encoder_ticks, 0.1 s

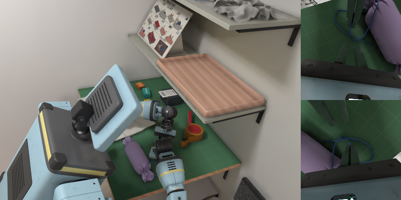R joints 110 28 -71 110 -103 86 29, 504 -35 862, 17 31 -94, 76 -65 -8, 2. L joints 112 18 -67 70 -72 97 -74, 546 31 872, -38 -44 -81, -78 63 2, 22. Torso joints 303. Base. Camera 25 -763 1861, 39 72 -58, 90 -43 7
3304,2369,1245,3299,876,3030,2383,2,3317,2248,1284,2843,1226,3150,1202,22,303,0,0,2048

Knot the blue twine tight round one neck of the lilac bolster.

3274,2397,1278,3281,927,2987,2303,4,3323,2357,1268,3023,1161,3076,1438,22,303,0,0,2048
